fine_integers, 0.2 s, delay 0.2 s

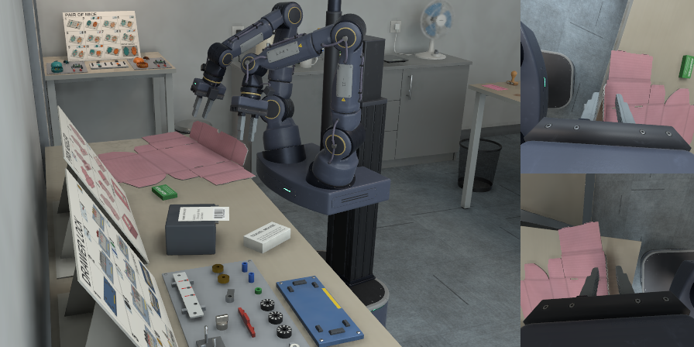R 349 -251 92, 28 -20 -94, -96 -3 -28, 30. L 341 66 91, 26 22 -94, 96 3 28, 30. Base. Camera 1228 1650 659, -48 -80 -35, -86 51 1
34887,-25076,9163,-21510,21524,-5309,3036,34104,6564,9150,20970,22198,5355,2979,0,0,0

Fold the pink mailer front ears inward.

36056,-25102,5684,-21598,21424,-5289,3036,35053,6446,5658,20892,22305,5357,2979,8,-12,-3
